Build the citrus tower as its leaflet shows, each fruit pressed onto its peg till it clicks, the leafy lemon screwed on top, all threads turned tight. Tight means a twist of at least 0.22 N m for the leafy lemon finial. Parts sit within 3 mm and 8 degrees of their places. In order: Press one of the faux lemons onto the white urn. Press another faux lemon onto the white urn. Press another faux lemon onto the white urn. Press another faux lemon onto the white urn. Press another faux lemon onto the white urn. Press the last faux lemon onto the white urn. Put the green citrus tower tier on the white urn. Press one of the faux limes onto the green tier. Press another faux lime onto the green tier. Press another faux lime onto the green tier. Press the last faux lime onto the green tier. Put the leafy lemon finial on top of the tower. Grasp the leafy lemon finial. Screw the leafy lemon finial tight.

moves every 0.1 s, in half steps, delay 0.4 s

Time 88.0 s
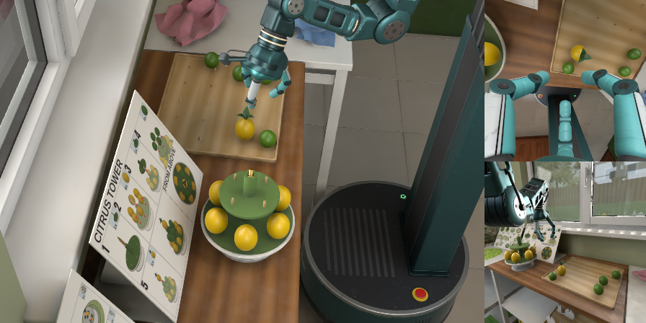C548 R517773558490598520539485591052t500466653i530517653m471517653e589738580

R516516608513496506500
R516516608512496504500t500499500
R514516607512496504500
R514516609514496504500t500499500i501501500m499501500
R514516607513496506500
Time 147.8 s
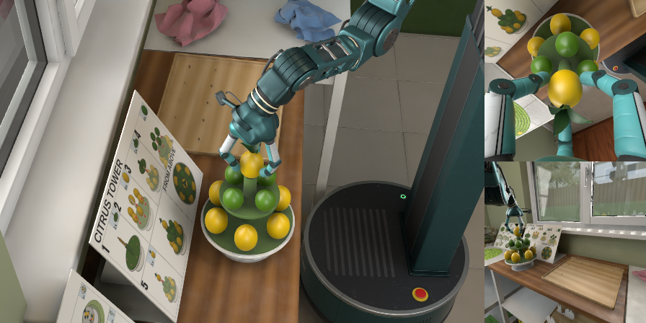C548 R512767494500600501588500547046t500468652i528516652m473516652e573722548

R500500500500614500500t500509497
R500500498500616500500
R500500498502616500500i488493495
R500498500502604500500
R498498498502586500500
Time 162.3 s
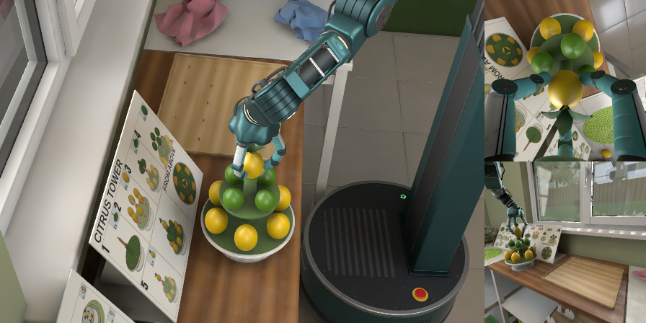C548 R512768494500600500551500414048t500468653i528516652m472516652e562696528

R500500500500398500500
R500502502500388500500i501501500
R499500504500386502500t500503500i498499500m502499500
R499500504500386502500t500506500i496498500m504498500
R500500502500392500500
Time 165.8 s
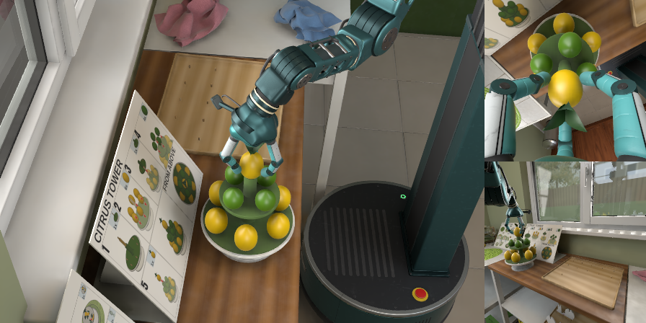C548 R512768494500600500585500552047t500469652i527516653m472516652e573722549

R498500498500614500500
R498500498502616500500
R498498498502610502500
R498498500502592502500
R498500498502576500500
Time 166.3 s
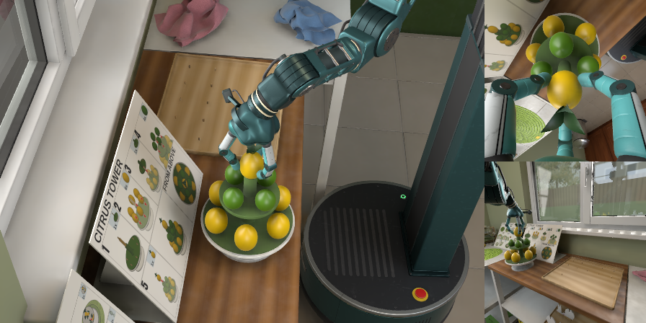C548 R512768494501600499600499490043t500470652i525514651m474515652e572717541

R496498499500566498500
R498498500500544500500
hold
hold
hold
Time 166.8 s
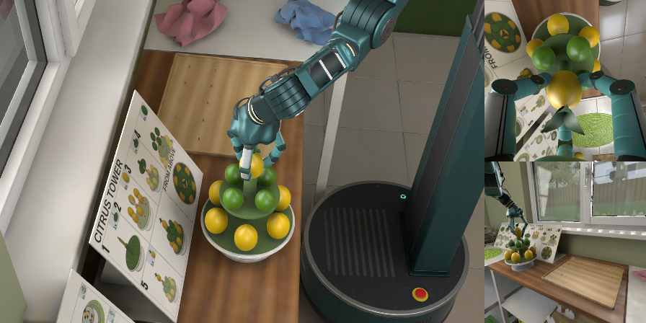C548 R512768494500600500560500420043t500470652i525514651m474515652e563699529

Rt500506498i494496498m507495497
R498496500t500501500i499500500m501500500
Rt500499500i501500500m499500500
R498500500500496500500t500499500i501501500m499501500
R498500500500474500500t500498500i501501500m498501500
R500500500500450498500t500498500i502501500m498501500
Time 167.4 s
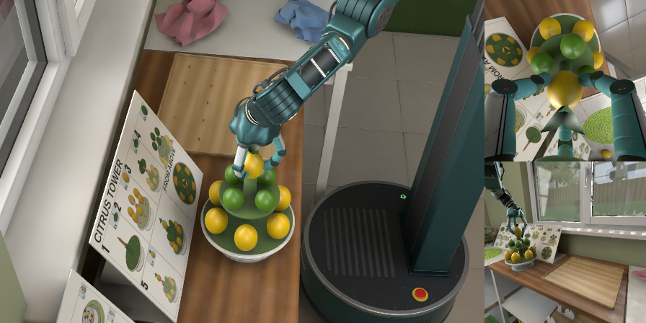C548 R512768494500600500548500413045t500469652i526515652m473516652e562695528

R502498502500436500500t500498500
R500498502500420500500i501500499
R502500502500402500500
R500502502500392500500
R500502502500388500500i502501501
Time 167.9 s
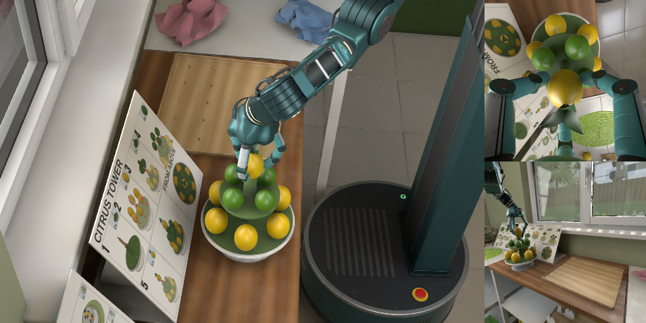C548 R512768493500600500572500431051t500466652i529517652m471517652e566705532

R500500502500386500500t500505500i498499501m504498500
R500500502500386502500
R498500502498414502500t500505500i497498500
R500502502498458500500t500501500i499499500m500500501
R500502502500516500500t500504498i494497498m506497498
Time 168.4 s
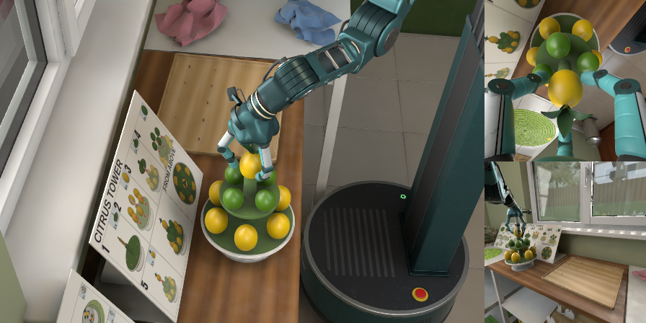C548 R512768494500600501596499528049t500468652i529517652m472516652e573720545

R502504500500572498500t500507497i489494496m512493495
R502502498500604498500t500511496i487492495m515491493
R500500498500614500500
R500500498502616502500m513492495
R500500498502616500500
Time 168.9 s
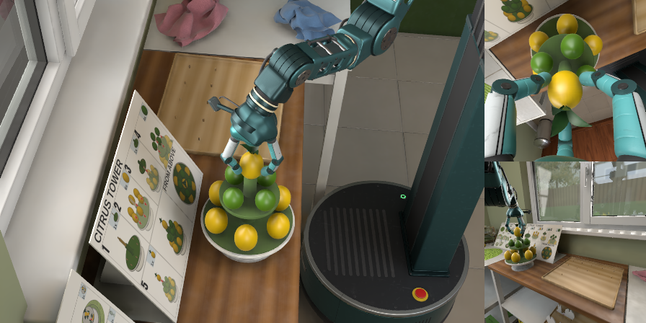C548 R512768494500600500594500534044t500470652i527515652m474515652e573721547

R500500500502604500500
R498500500502586500500
R498500498500572500500
R498498500500560500500t500506498i491496497m509495497
R500498500500536500500t500502500i498499500m502499500
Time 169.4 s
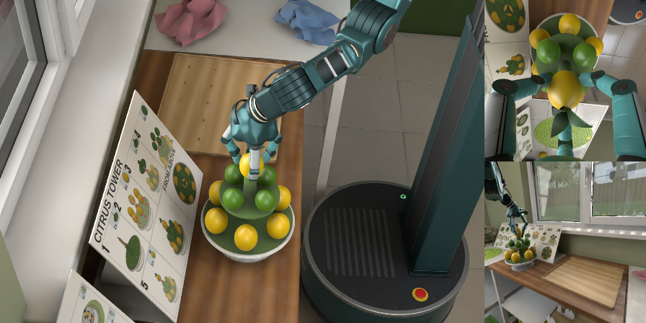C548 R512768494500600500580500440043t500471652i526515652m474515652e568708534

Rt500499500i501500500m499500500
Rt500499500i501501500m499501500
R500500500500492500500t500498500i501501500m498501500
R500500500500470500500t500498500i502501500m498501500
R500500500500448500500m498501500
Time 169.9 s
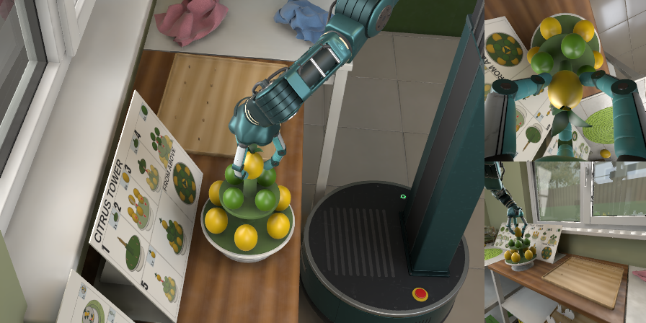C548 R512768494500600500548500412045t500469652i528516652m473515652e562695528

R500498502500436500500
R502498500500420500500t500498500m498501500
R502500500500402500500
R502502502500390500500t500498500i501500500
R499500504500386500500t500501500i500500501m501500500
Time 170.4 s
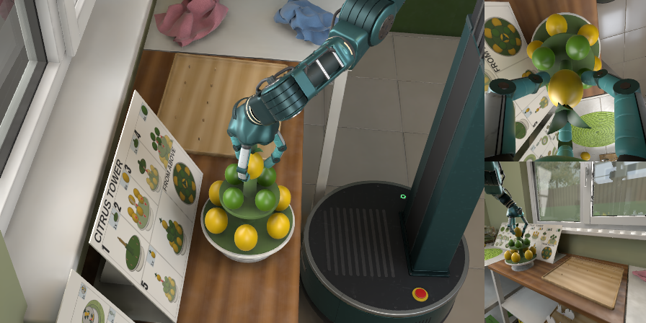C548 R512768494500600500573500432051t500467652i530517652m471517652e566706533

R500500502500386500500t500505500i496498500m504498500
R498500502500386500500
R498502502500418502500t500505500i495497500m504498500
R498502502498464502500t500501500i498499500m501499500
R502502500498524500500t500504498i494496497m508496497
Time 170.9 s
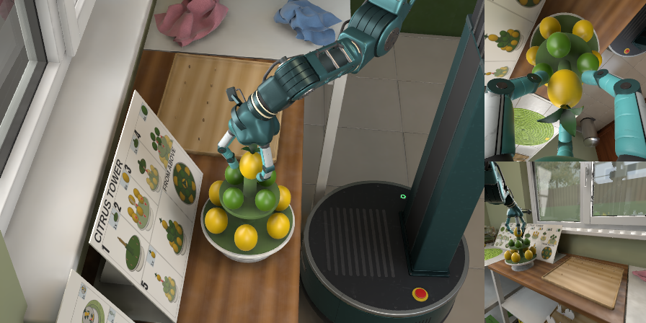C548 R512768494501600500598499520051t500467652i530517653m471517652e573720545

R502502500500576498500t500509497i489494495m513493495
R500502498500606498500t500510496i488493495m514492494
R500500498500616500500
R500500498502616500500
R500500498502616500500
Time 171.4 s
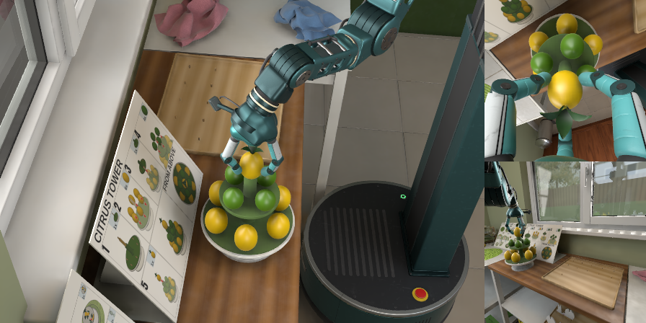C548 R512768494500600500595500532044t500470652i525515652m473515652e573721547

R498500500502602500500
R498500500502584500500
R498500498502572500500
R498498500500560500500t500506499i493496498m507495498
R498496500500534500500t500501500i499499500m501499500
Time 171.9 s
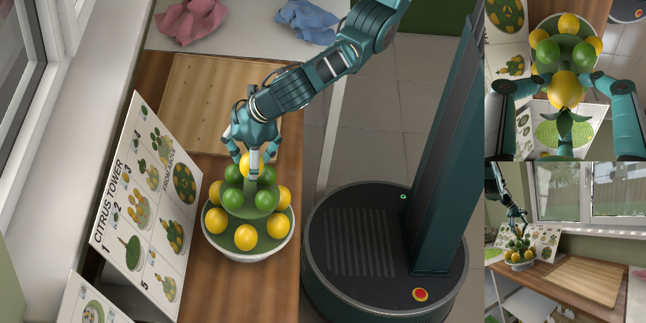C548 R512769494500600499579499439043t500470652i525515651m474515652e568708534

Rt500499500i501500500m499500500
Ri501501500m499501500
R498500500500490500500t500498500i501501500m498501500
R500500500500466500500i501501500m498501500
R502500502500446500500t500498499
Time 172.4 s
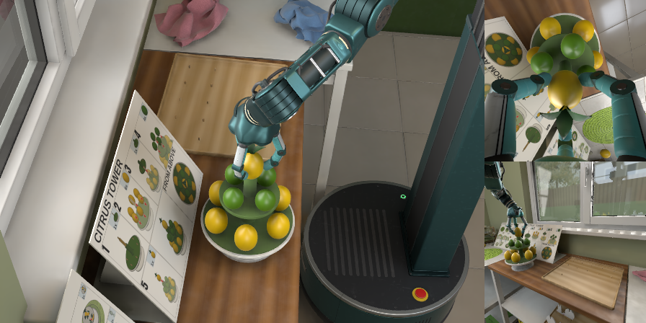C548 R512768494500600500548500412045t500469652i526515652m473516652e562695527

R502498502500436500500i501500499
R500500500500420500500t500500499
R500500500500400500500t500501500
R502502502500388500500
R500500502500386500500t500499501i501500501m501500500
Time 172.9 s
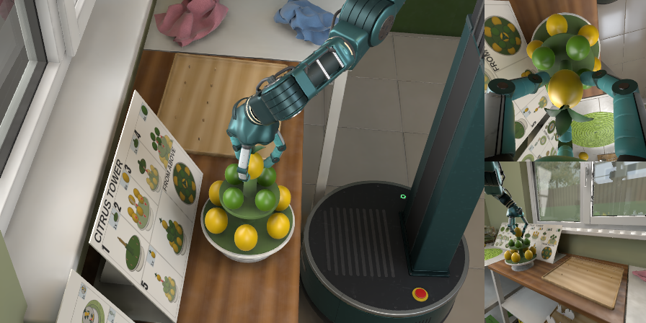C548 R512768494500600500574500433051t500466651i529517652m471517652e567706533

R499500504500386500500t500502501i498499501m503498500
R500500502500390502500
R498502502498422502500t500504501i497498501m503498501
R498502500498468500500t500501500i499500500m501500500
R500502500500530498500t500504499i494496498m506497498
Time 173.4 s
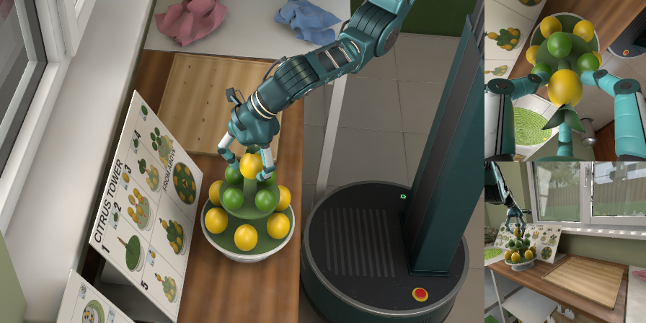C548 R512768494501600501598499522050t500466652i529517652m471517652e573720545

R502502500500580498500t500507497i489493495m511494495
R500502500500608500500t500510496i487492494m513492494
R500500500500616502500i488493495m512493495
R500500500502616502500
R500500500502614500500
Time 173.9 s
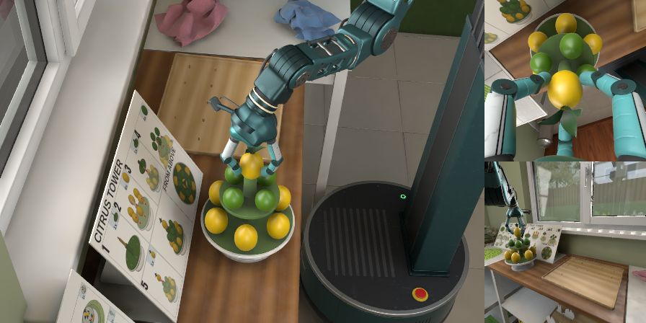C548 R512768494501600500595499530044t500470652i527515652m474515652e573721546

R498498500502600500500m511493496
R498498500502580500500
R498498500500568500500
R498498500500556500500
R498498500500532500500
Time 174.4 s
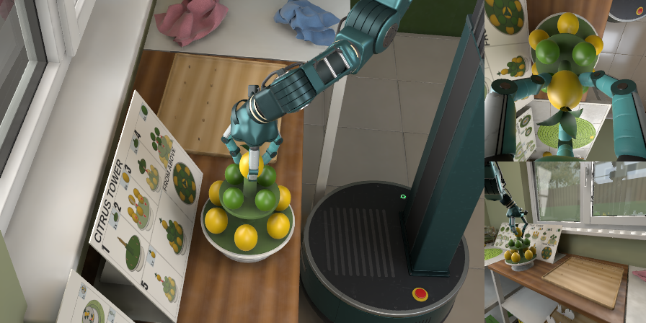C548 R512769494500600500578500437043t500470652i526515652m474515651e567708534

hold
hold
Rt500507498i490494497m509494497
R500496500t500503499i496497499m504498499
Rt500499500i501500500m499500500
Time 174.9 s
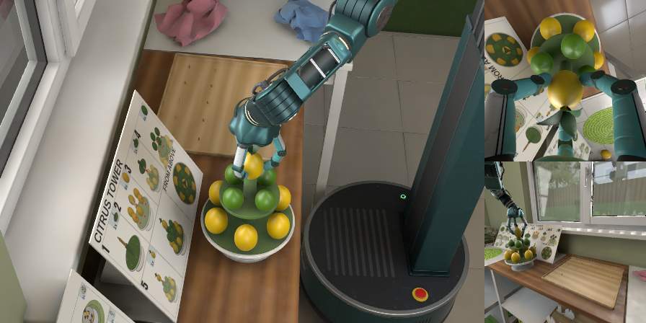C548 R512769494500600500548500412043t500470652i526515652m475515651e562695527

R498500500500496500500t500499500
R498500500500474500500t500498500i501501500m499501500
R500498500500450500500t500498500i501501500m498501500
R502498502500438500500i500500499
R502500502500424500500
R502502502500406500500t500499500m498501500
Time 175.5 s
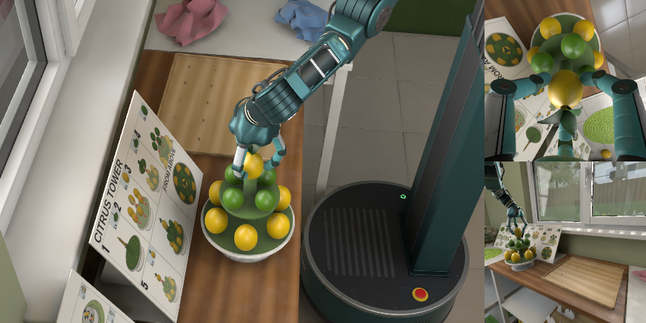C548 R512768493500600500551500414047t500468652i529517652m474515652e563697529

R502502502500392500500t500498500i501501500
R500500502500386500500i502501501m498501500
R500500502500386500500t500504501i498499501m503498501
R500500502500386500500t500504501
R498500502500410502500t500504500i496498500
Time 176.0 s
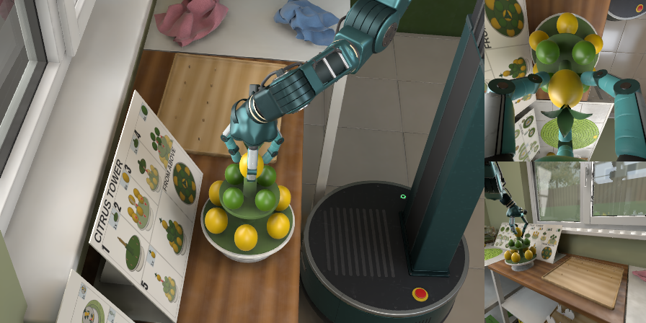C548 R512768494500600500594500466051t500466652i529517651m471517652e571716540

R498502500498454502500t500501500i496498500m501500500
R500504500498512500500t500505499i495497499m506496498
R502502500500566498500t500509497i490494496m512493495
R502500500500602498500t500513495i486492494m517490493
R500502500500614500500
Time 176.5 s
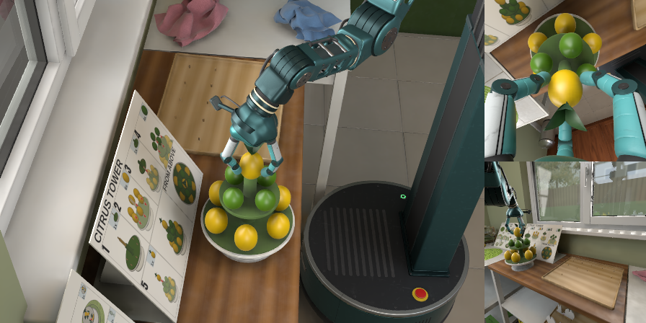C548 R512768494499600500584500554047t500469653i527516652m472516653e573722549

R500500498502616500500i488493495m515491494
R500498498502616500500
R500498498502606500500
R498498500502588500500
R498498498502574500500
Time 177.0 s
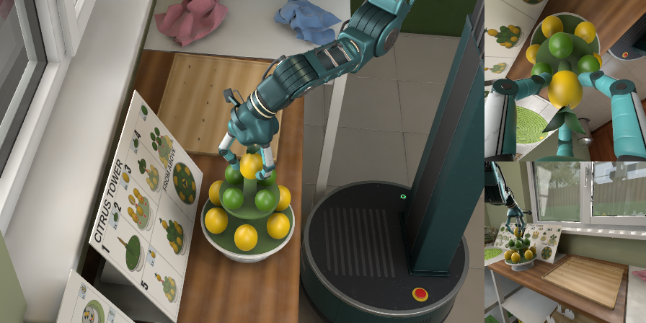C548 R512769494501600499599499486043t500471652i525515652m474515652e571716540

R500498498500564500500t500508498i490494497m511493496
R502496498500542500500t500501500i495497499m503498499
Rt500498500i499499499m499500500
Rt500498500i499499499m498501500
R502498500500498500500t500498500i500500499m497502500
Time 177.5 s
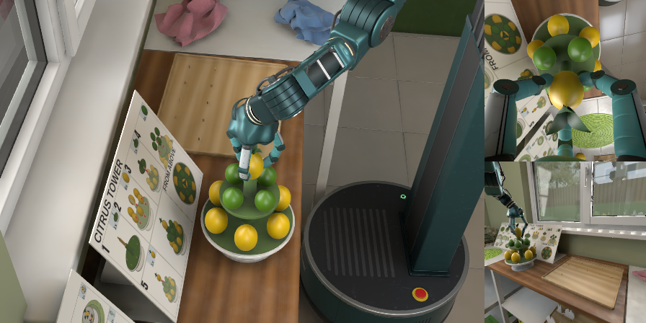C548 R512769494500600500559500419043t500472651i527516652m474515652e563698529

R500498502500476500500t500498500i501500500m497502500
R502498502500452500500t500497500i502501500m497502500
R502500502500436500500t500499500i501500500m501499500
R500500500500426500500t500505499i494497499m506496499
R500500500500434500500t500511497i488493496m512493496
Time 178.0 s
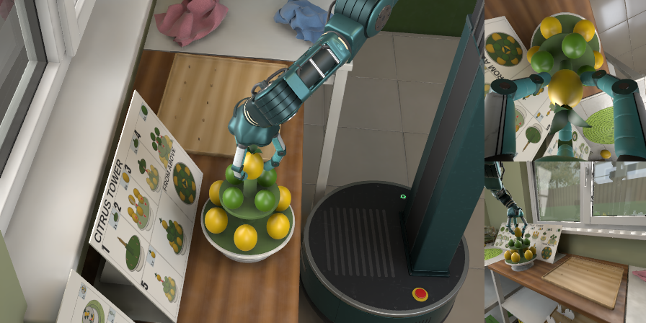C548 R512768493500600500554500416049t500468652i529517652m472516652e563697528

R500502502500462500500t500501500i500500501m500500501
R500502502500504500500t500502499i498499499m503498499
R500502502500546500500t500507498i492495497m509495497
R500502500500568500500t500512496i485491494m515491493
R498500500500572500500i487493496m515491494
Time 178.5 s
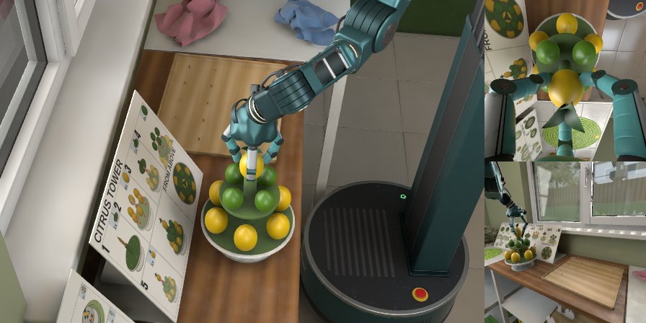C548 R512768493500600500588500453044t500469652i527515652m474515652e569712536

R498500500500568500500
R498498500500546500500t500509497i487493495
R500498500i486492494
Ri484491494m513493495
hold
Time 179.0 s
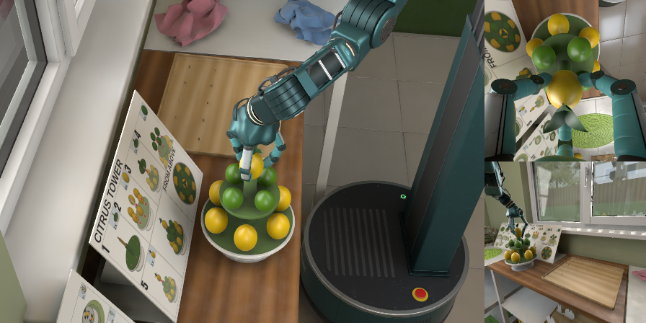C548 R512769494500600500560500420043t500471651i526515652m474515652e563698529

hold
hold
Rt500506498i491495496m507496497
Rt500501500i498499500m501499500
Rt500499500i501500500m499500500
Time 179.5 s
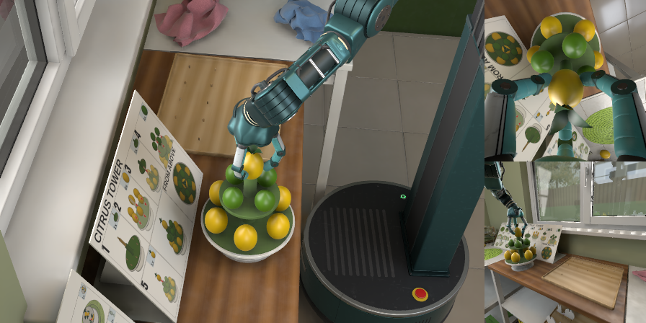C548 R512769493500600500549500413043t500470651i527516652m476514652e561695527

Rt500498500i501501500m499501500
R502500502500502500500t500498500i502501500m499501500
Rt500498500i502501500m499501500
R500500500t500493500i506504500m492504500
Rt500492500i506504500m490506500
Rm492505500
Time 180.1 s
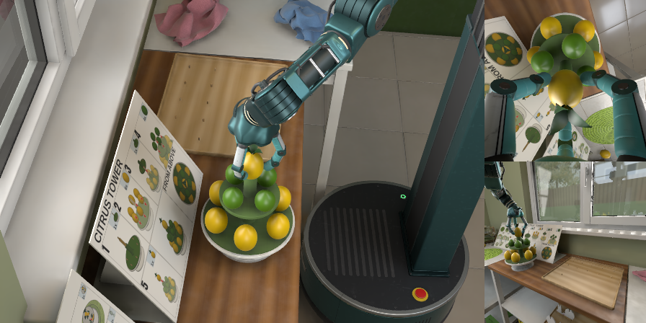C548 R512768494500600500549500413048t500468652i529517652m473515652e561695527

Rm497502500
R500496500500494500500
R500492500500482500500
R500488500500468500500
R500484500500462500500
